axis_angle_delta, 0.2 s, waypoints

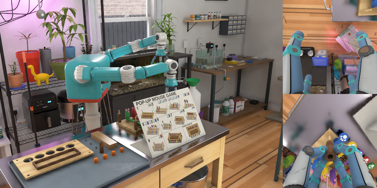R 620 -233 1079, 0 -1 -100, -68 -73 0, 15, tips 0 -15 123, 17 0 123, 0 13 124, -12 0 123. L 542 94 1226, 0 0 -100, 0 -100 0, 126, tips 0 73 123, 73 0 123, 0 -73 123, -73 0 123. Base. Camera 603 -1955 1625, -10 95 -29, 99 10 -2

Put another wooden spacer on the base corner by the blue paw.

right position: -0.4 0.1 -0.3; rotation: 0.03 -1.00 0.00 2.1; gripper: 0.0; thumb: 0.1 1.4 -0.7; index: -2.3 -0.3 -1.4; middle: 0.6 -1.6 -0.8; ring: 1.2 -0.4 -0.6
left position: 0.0 0.0 0.0
base: 0.0 0.0 0.0
